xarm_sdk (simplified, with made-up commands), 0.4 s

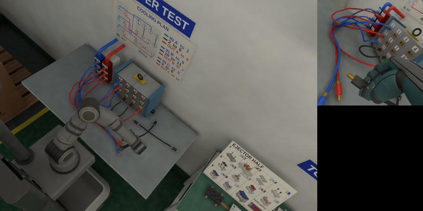R 368 -150 131, -7 15 -99, 71 70 5, 10, tips 13 27 105, 17 52 105, 4 48 106. Base. Camera -75 -430 1392, 50 19 -84, 61 -77 19
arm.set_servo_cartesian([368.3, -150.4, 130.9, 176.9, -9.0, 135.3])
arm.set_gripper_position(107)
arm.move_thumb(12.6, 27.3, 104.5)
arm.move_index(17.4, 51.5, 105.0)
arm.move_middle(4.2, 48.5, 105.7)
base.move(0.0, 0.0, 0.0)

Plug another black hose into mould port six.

arm.set_servo_cartesian([392.8, -114.7, 156.9, 172.0, -12.6, 104.9])
arm.set_gripper_position(0)
arm.move_thumb(14.8, 49.3, 96.3)
arm.move_index(16.8, 37.9, 99.4)
arm.move_middle(3.8, 40.3, 101.4)
